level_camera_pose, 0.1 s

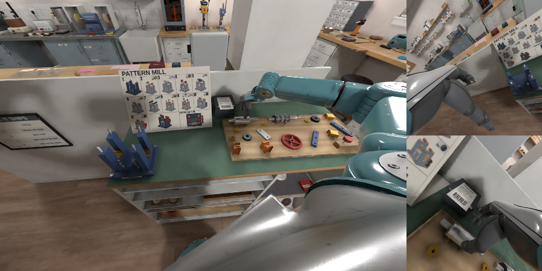R 206 432 553, -1 100 0, -7 0 100, 52, tips 15 13 125, 24 80 126, 7 80 125. L -375 61 111, 0 100 0, 50 0 -87, 96, tips 15 12 123, 21 -106 124, 4 -106 125. Base. Head -30 48. Camera 1383, 0 74 67, 100 0 0
R551608388499600500493500600052t500500500i500500500m500500500 L406515278500600500550500413096t500500500i500500500m500500500 B500500500 E500500

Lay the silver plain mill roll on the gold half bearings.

R552611389499600500493500600051
